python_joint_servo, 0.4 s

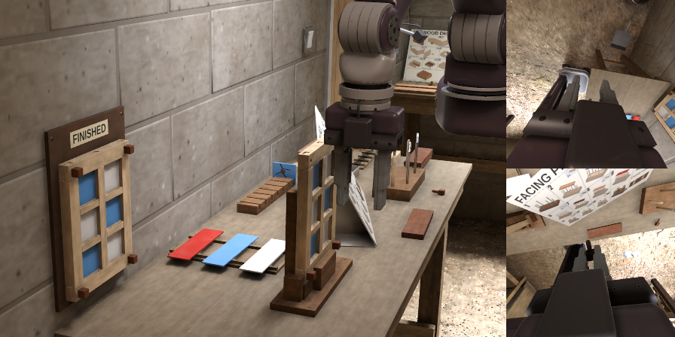R joints 17 14 19 126 -1 22 -16, 328 -269 371, -1 0 -100, 0 -100 0, 15. L joints 78 36 18 76 0 50 12, 158 651 385, 0 -1 -100, 100 -1 0, 40. Torso joints 942. Base. Camera -71 1645 710, 35 -90 -27, -93 -36 1
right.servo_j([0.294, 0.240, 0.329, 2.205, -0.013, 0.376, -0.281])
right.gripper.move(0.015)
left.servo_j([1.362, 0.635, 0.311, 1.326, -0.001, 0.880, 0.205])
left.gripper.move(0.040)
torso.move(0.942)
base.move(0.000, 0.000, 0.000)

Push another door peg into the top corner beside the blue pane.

right.servo_j([0.118, 0.210, 0.353, 2.253, -0.020, 0.336, -0.187])
right.gripper.move(0.000)
left.servo_j([1.362, 0.637, 0.310, 1.323, -0.001, 0.881, 0.204])
